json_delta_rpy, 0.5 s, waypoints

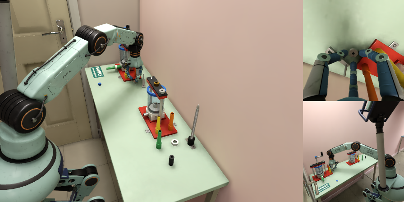R 510 416 36, 0 0 -100, 1 100 0, 32, tips 0 -24 146, 21 12 146, -21 12 146. Base. Camera 158 -691 741, 31 73 -60, 93 -36 3

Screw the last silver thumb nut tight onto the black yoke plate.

{"arm": {"position": {"x": -0.7, "y": -0.5, "z": -20.3}, "rotation": {"roll": 0.2, "pitch": 0.0, "yaw": 0.4}, "grip": 0.22, "thumb": {"thumb_x": 0.0, "thumb_y": 0.6, "thumb_z": 0.3}, "index": {"index_x": 0.0, "index_y": 0.1, "index_z": 0.0}, "middle": {"middle_x": 0.5, "middle_y": 0.4, "middle_z": 0.1}}}
